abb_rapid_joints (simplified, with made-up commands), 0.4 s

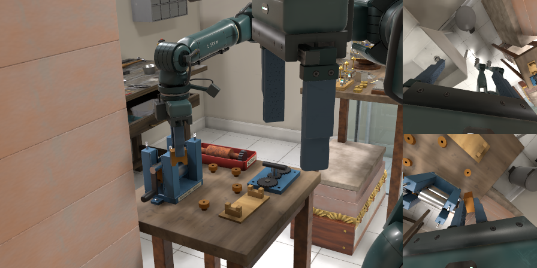R joints 88 40 -95 85 -91 83 36, 527 -220 162, 0 0 -100, -14 99 0, 20. L joints -27 132 34 84 126 -93 17, 455 382 414, 0 0 -100, 0 -100 0, 110. Torso joints 419. Base. Camera 577 769 561, -10 -93 -35, -99 12 -4
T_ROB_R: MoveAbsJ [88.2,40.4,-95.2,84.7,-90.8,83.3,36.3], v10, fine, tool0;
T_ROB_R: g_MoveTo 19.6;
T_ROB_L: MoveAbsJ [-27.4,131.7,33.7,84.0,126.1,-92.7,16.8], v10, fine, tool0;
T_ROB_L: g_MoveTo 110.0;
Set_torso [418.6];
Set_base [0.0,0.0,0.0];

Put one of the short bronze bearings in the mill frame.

T_ROB_R: MoveAbsJ [92.3,41.8,-94.9,72.9,-87.5,87.1,64.8], v300, fine, tool0;
T_ROB_R: g_MoveTo 0.5;
T_ROB_L: MoveAbsJ [-27.2,131.9,33.3,84.0,126.4,-92.4,16.7], v10, fine, tool0;
